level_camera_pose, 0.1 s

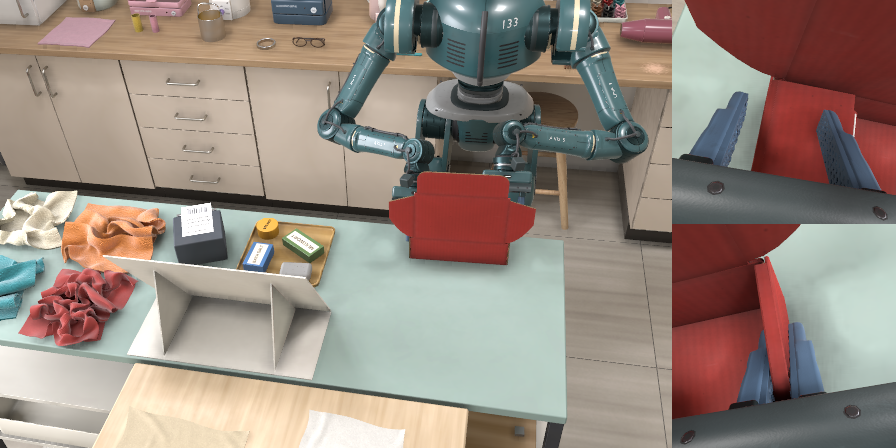R 110 1242 1346, -11 75 -65, -99 -1 17, 9. L 320 1176 1309, -10 74 -66, -99 1 16, 56. Base. Camera 1273, -4 66 75, 100 6 0
R528810586489575435401499517009 L580794577490574434401501516056 B500500500

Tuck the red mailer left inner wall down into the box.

R528811586489575434401500517008 L579800577489575434401500516048
